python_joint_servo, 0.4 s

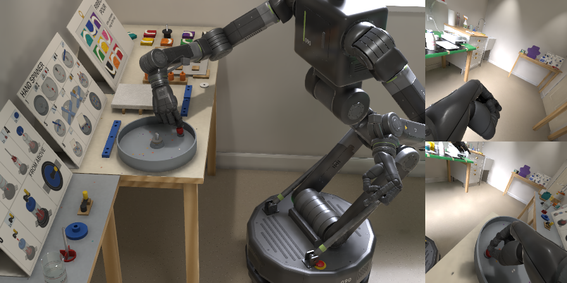R joints 58 17 -41 62 82 -82 -40, 538 -59 60, -25 14 -96, 31 95 6, 0, tips 16 42 124, 26 46 124, 6 44 64, -10 42 57, -22 41 52. L joints -32 32 52 133 10 -72 111, 288 607 165, 80 19 -57, 23 -97 0, 0, tips 21 -44 81, 17 -48 124, 6 -44 74, -10 -41 66, -22 -39 60. Torso joints 281. Base. Camera 1116 1517 1162, -33 -75 -57, -91 41 0
right.servo_j([1.013, 0.293, -0.717, 1.080, 1.423, -1.438, -0.704])
right.gripper.move(0.000)
right.move_thumb(0.016, 0.042, 0.124)
right.move_index(0.026, 0.046, 0.124)
right.move_middle(0.006, 0.044, 0.064)
right.move_ring(-0.010, 0.042, 0.057)
right.move_little(-0.022, 0.041, 0.052)
left.servo_j([-0.554, 0.567, 0.903, 2.316, 0.181, -1.252, 1.941])
left.gripper.move(0.000)
left.move_thumb(0.021, -0.044, 0.081)
left.move_index(0.017, -0.048, 0.124)
left.move_middle(0.006, -0.044, 0.074)
left.move_ring(-0.010, -0.041, 0.066)
left.move_little(-0.022, -0.039, 0.060)
torso.move(0.281)
base.move(0.000, 0.000, 0.000)

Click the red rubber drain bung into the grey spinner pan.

right.servo_j([1.013, 0.294, -0.715, 1.085, 1.421, -1.438, -0.701])
right.move_thumb(0.017, 0.061, 0.117)
right.move_index(0.019, 0.037, 0.118)
right.move_middle(0.006, 0.045, 0.063)
right.move_ring(-0.011, 0.043, 0.056)
left.servo_j([-0.555, 0.567, 0.906, 2.318, 0.183, -1.254, 1.941])
left.move_thumb(0.021, -0.044, 0.080)
left.move_ring(-0.010, -0.040, 0.067)
base.move(0.000, 0.000, 0.001)
